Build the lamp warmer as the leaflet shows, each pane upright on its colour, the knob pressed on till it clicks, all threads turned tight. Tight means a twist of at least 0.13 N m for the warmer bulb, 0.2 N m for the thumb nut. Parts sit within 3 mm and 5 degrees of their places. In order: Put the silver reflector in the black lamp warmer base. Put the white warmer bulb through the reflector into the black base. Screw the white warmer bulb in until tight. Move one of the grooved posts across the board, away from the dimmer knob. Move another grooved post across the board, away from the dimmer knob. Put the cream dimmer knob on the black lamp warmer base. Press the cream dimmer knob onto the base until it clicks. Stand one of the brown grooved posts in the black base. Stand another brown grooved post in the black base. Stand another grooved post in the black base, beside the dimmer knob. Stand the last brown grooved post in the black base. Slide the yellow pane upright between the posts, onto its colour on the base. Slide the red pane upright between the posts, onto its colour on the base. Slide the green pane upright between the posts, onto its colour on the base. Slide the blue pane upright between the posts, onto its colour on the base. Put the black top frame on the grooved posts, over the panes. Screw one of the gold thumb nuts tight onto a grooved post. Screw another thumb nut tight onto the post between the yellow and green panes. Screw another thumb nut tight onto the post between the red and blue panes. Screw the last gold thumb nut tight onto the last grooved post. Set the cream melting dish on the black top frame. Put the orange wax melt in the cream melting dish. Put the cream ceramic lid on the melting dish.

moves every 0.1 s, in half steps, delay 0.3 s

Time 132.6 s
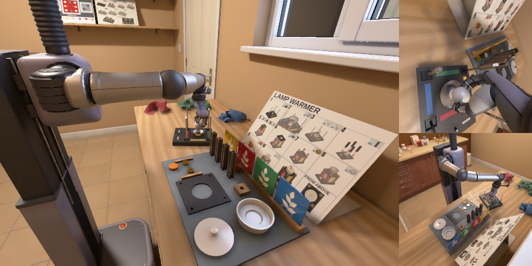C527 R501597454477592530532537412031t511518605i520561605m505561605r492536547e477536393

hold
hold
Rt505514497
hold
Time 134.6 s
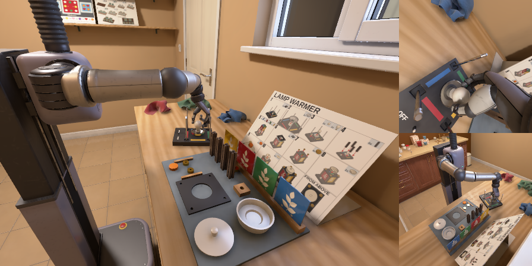C527 R501597455467592480590537521040t512513605i520566605m505565605r492534555e479533386

R490498501502350500500e506512469
R490498499502350500500e502518476
R492498499502350500500e501524482
R492498497502350500500e499524492
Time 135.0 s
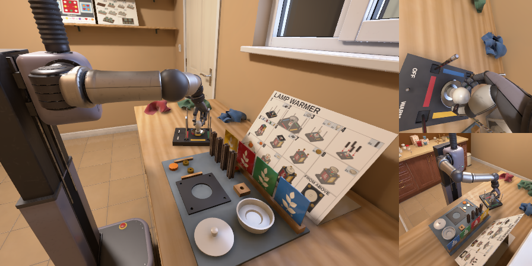C527 R500597455492592462545537581040t512513605i520566605m505565605r492533555e480534380

R494502494500350500500e498524502
R494498494500350500500
R496500494500358500500
R496496496502376502500e495514518
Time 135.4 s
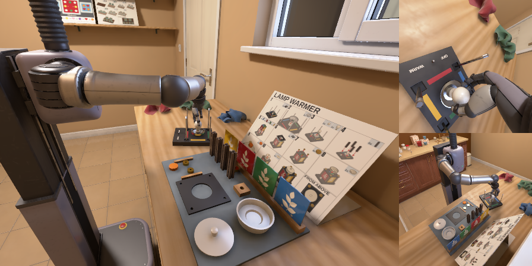C527 R500597455522592469470537588040t512513605i520566605m505565605r492533555e480538378

R496498498502408502500
hold
R498498500500476500500
hold
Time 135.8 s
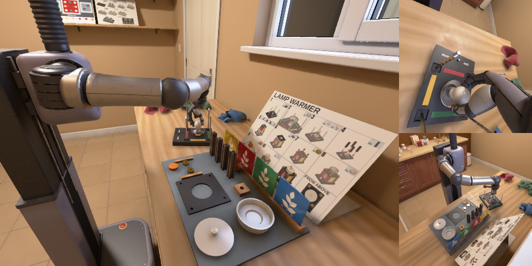C527 R500597454537593491420536548040t512513605i520566605m505565605r492533555e479540381

hold
hold
R498500500500504498500t500505500i500495500m501495500
R498500500500508498500
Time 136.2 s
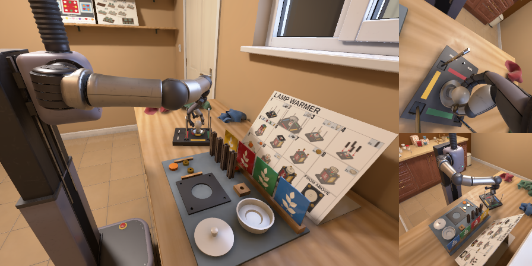C527 R500597455537593495415536539040t512513605i520566605m505565605r492533555e479540382

R498500500500510500500t500505500i500495500m500495500
R498498500500514500500t501502499i500498499m500498499
R498498502500534500500t501508498i499496499m500496498r500500499
R500498504500562500500t502513497i499494499m500494498r500500497
R500498506500596500500t502515497i499493499m499493498e503492480
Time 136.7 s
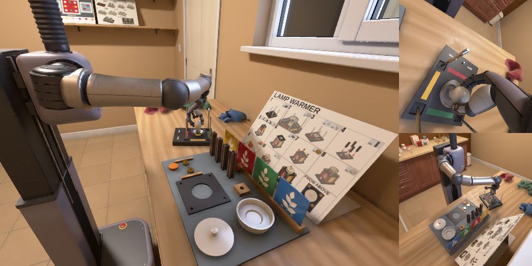C527 R500597455537593494417536542034t512516605i520562606m505562606r492533555e479540382

R500498506500622498500m499492498r500500498
R502498506500640498500r500500498e503486482
R502498506500648498500r500500498
R504498506500650500500r500500498
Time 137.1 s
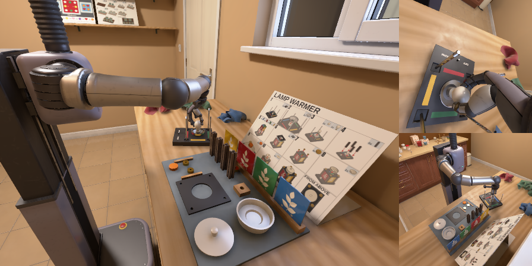C527 R501597455533593481437536568032t512517604i520562605m505562605r492534552e480539379

R504498504500650500500e501476510
R504498504502650500500r500501498
R506498502500652498500e497490520
R506498500500652498500
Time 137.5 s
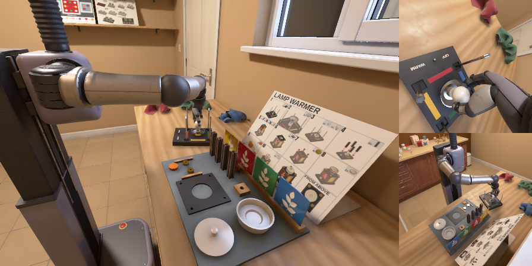C527 R501597455509592462505537593032t512518604i520562605m505561605r492534550e480535379

R504498498500652498500i499493499r500501498
R504498498500650498500e495498534
R504498496500650498500
R502498496500652498500e493510537
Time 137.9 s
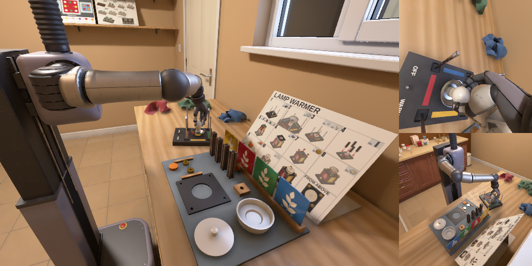C527 R501597455478592468572537558032t512517604i520562605m505561605r492535548e479533383

R500498494498652498500
R500498494498652500500e491512537
R498498494498650500500
R496498494500650500500e492518523
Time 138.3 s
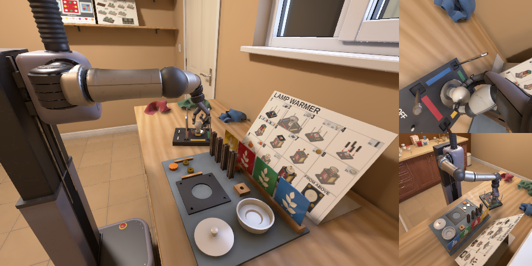C527 R501597455462592494592537486032t511517604i520561605m505561605r492535547e478533388

R494498494500648500500
R494498496500632500500
R494498498500610500500e496516506
R496498500500572500500
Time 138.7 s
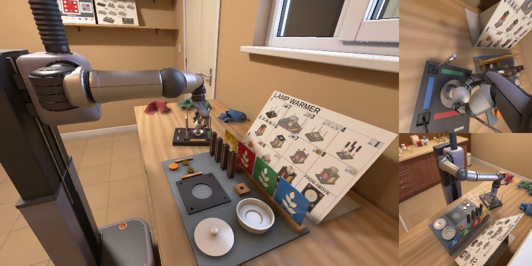C527 R501597454470593524552536422032t511517604i520562605m505561605r492535547e477536392

hold
hold
R498498502500504502500
hold
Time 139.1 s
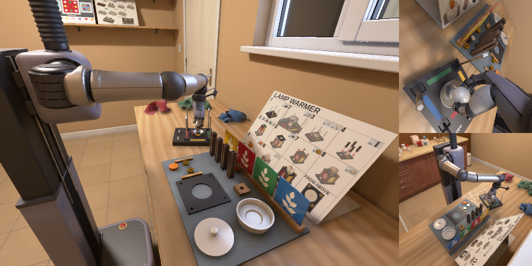C527 R501597454488593536501536407032t511517604i520562605m505561605r492535547e476537393

hold
hold
R498498502502502500500t502507499i500496499m500496499
Rt499500500i500499500m500499500
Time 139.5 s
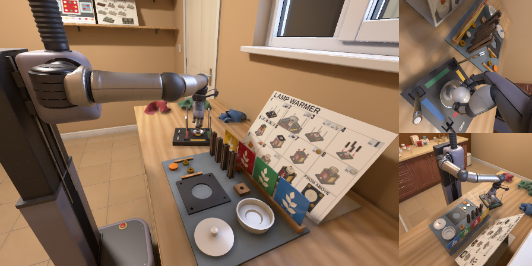C527 R501597454489593536498535407032t511517604i520562605m505561605r492535547e476538394

R500498502502476500500t500498500i500502500m500501500
R502498504500442502500t500497500i500503500m500503500
R502498506500402502500i500503500m500503500e502490498
R502498506500374500500t500498500
